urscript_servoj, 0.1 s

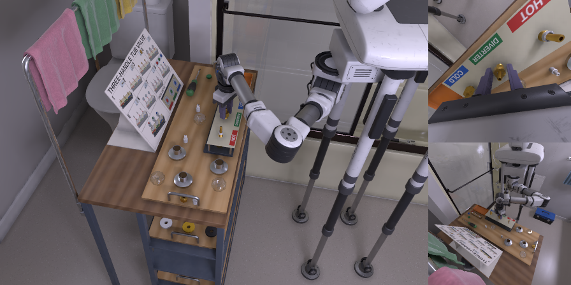R joints -62 92 77 131 80 98 148, 594 -21 93, 0 0 -100, 62 79 0, 31. Torso joints 596. Camera 663 1103 1096, -2 -69 -72, -100 1 2
servoj([-1.0822, 1.6127, 1.3467, 2.2840, 1.3896, 1.7098, 2.5861])
rq_move(182)
set_torso([0.596])

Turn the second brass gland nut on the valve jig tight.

servoj([-1.0913, 1.6530, 1.3653, 2.2844, 1.3727, 1.6686, 2.0968])
